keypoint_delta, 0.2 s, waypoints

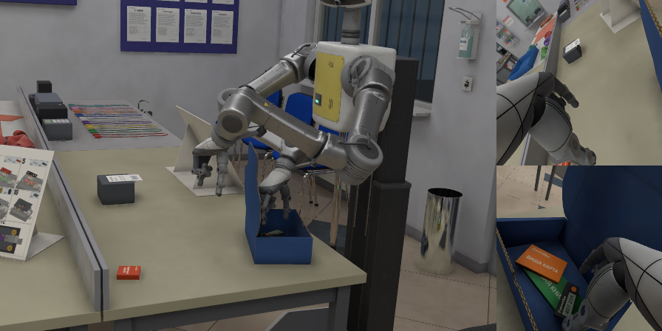R 111 595 1713, 9 99 -10, -76 0 -65, 53, tips 11 3 134, 16 97 135, 7 48 73, -12 46 64. L -76 451 1531, -3 100 -1, 61 1 -80, 51, tips 11 -5 134, 16 -97 135, 7 -47 80, -11 -44 71. Base. Camera 667, 1 25 97, 100 -5 0

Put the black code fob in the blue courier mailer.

R494464504497500499505500504t500501500i500501500m500500506r501499505 L499500500498500503504500496t500500500i500500500m500499501r500500499 B500500500
